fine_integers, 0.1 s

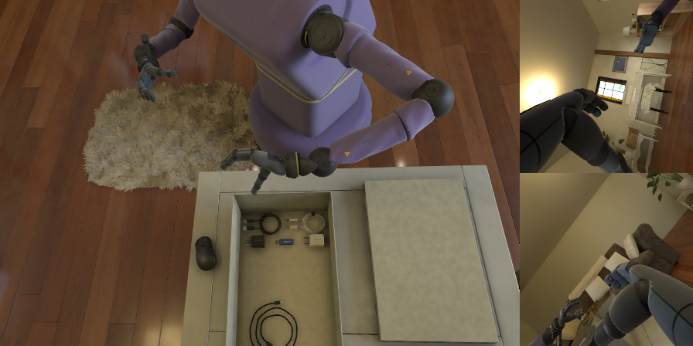R 582 -45 772, -24 96 13, 97 23 8, 83, tips 17 -11 104, 26 92 107, 7 92 107. L 629 350 783, 84 -25 -49, -16 75 -65, 83, tips 17 11 104, 26 -92 107, 7 -92 107. Camera 834 758 1649, -25 -39 -89, -72 69 -10
58207,-4470,77245,-8980,-12515,-11367,8260,1668,-1083,10422,2632,9175,10657,718,9175,10657,62882,34999,78278,-5807,20746,-6707,8260,1677,1080,10424,2632,-9179,10655,718,-9179,10655

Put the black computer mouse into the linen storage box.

58210,-4471,77232,-8975,-12509,-11365,8260,1666,-1081,10422,2632,9174,10657,718,9174,10657,66034,33832,75715,-8834,21527,-7359,8260,1673,1078,10424,2632,-9174,10657,718,-9174,10657
